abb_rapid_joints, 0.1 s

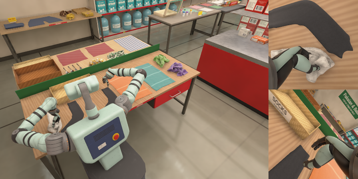R joints 98 95 -85 106 -119 55 -151, 602 -371 847, 0 0 -100, 100 0 0, 50, tips 13 8 105, 17 71 105, 4 71 106. L joints 80 52 -55 103 133 -139 63, 482 191 785, -43 62 -66, -38 54 75, 4, tips 12 -28 105, 18 -44 105, 1 -44 105. Torso joints 111. Base. Camera -524 226 1814, 59 -50 -64, -65 -76 0
T_ROB_R: MoveAbsJ [97.9,94.6,-85.4,105.5,-119.4,55.0,-150.8], vmax, fine, tool0;
T_ROB_R: g_MoveTo 50.3;
T_ROB_R: Set_thumb [12.7,8.0,104.6];
T_ROB_R: Set_index [17.4,71.0,105.3];
T_ROB_R: Set_middle [3.8,70.8,105.6];
T_ROB_L: MoveAbsJ [80.1,51.7,-55.3,102.7,132.8,-138.7,63.0], vmax, fine, tool0;
T_ROB_L: g_MoveTo 3.6;
T_ROB_L: Set_thumb [12.1,-27.8,105.3];
T_ROB_L: Set_index [18.3,-44.2,105.3];
T_ROB_L: Set_middle [1.2,-43.7,105.2];
Set_torso [111.3];
Set_base [0.0,0.0,0.0];

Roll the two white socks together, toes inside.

T_ROB_R: g_MoveTo 50.4;
T_ROB_R: Set_thumb [12.9,8.2,104.6];
T_ROB_R: Set_index [17.3,70.5,105.4];
T_ROB_R: Set_middle [3.9,70.5,105.7];
T_ROB_L: MoveAbsJ [80.8,51.1,-55.8,100.9,132.7,-138.1,64.1], vmax, fine, tool0;
T_ROB_L: g_MoveTo 0.0;
T_ROB_L: Set_thumb [17.2,-64.1,87.0];
T_ROB_L: Set_index [15.7,-24.0,93.9];
T_ROB_L: Set_middle [4.6,-33.0,98.7];
Set_base [0.2,0.0,0.0];
